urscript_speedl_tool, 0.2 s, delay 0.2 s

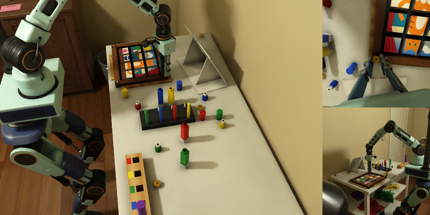R -19 877 1053, 0 100 0, -52 0 86, 22. Base. Camera 1730, -3 73 68, 100 4 0

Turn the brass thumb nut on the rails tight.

speedl(in_tool([0.000, 0.000, 0.000, -0.03, 0.01, -0.27]), a=5)
rq_move(186)
set_base([0.000, 0.000, 0.00])
